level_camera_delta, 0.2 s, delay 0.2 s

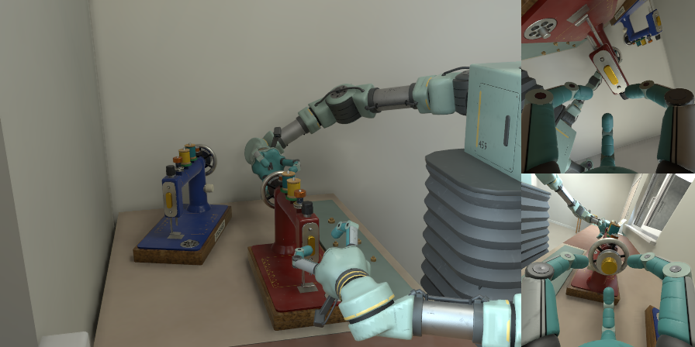R 26 419 1387, 17 0 -99, -97 19 -17, 62, tips 0 -39 140, 34 19 141, -32 20 141. L 106 439 981, -17 0 98, -98 -1 -17, 49, tips 0 35 135, 27 -17 135, -27 -17 135. Base. Camera 600, -1 29 96, 100 3 0

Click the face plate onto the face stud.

R506485524500500500501t500500502i501501500m499500500 L514485479500500500503t500500501i502499500m497500501 B500500500
